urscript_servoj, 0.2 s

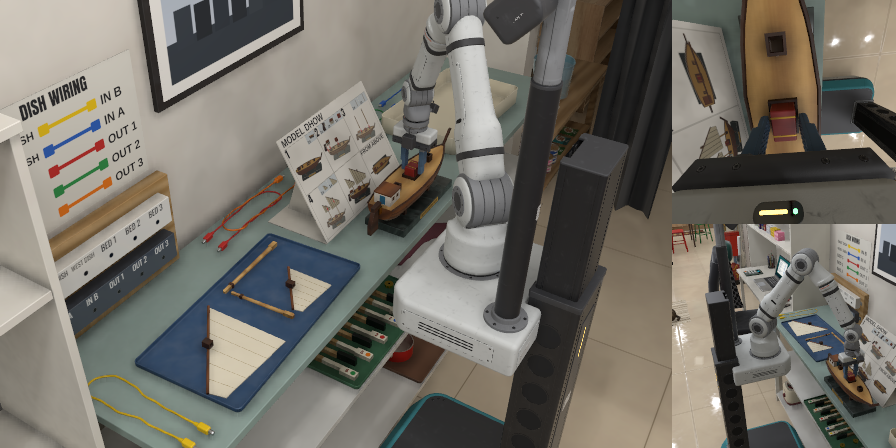R joints 43 29 120 0 31 -134, 387 -308 126, 0 0 -100, -100 -2 0, 39. Torso joints 547. Base. Camera -425 1306 1224, 45 -68 -58, -83 -55 0
servoj([0.7528, 0.5071, 2.0966, -0.0067, 0.5380, -2.3379])
rq_move(165)
set_torso([0.547])
set_base([0.000, 0.000, 0.0000])

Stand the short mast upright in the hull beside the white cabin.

servoj([0.7477, 0.4706, 2.0951, -0.0065, 0.5751, -2.3330])
